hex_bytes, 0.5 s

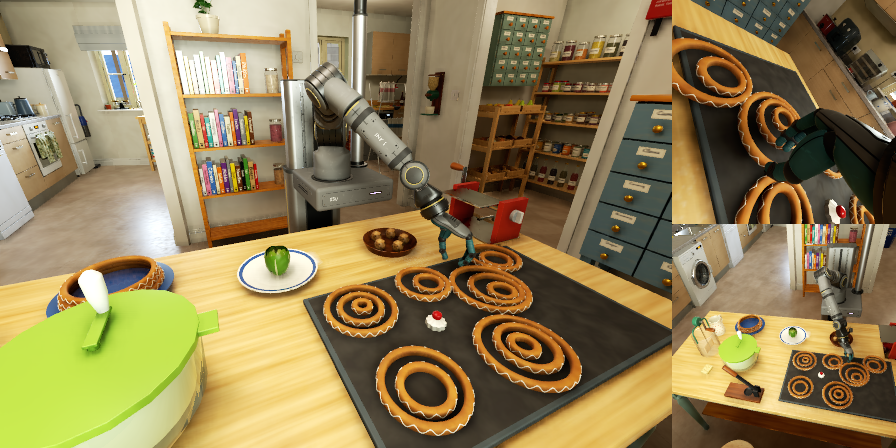R 276 367 613, 2 100 -1, 81 -2 -59, 25, tips 13 21 104, 17 58 106, 4 60 105. Base. Camera 433, 0 41 91, 100 1 0

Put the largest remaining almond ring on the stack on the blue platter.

81381982483C805822C308018407F17FF7C07F1800807801800800800
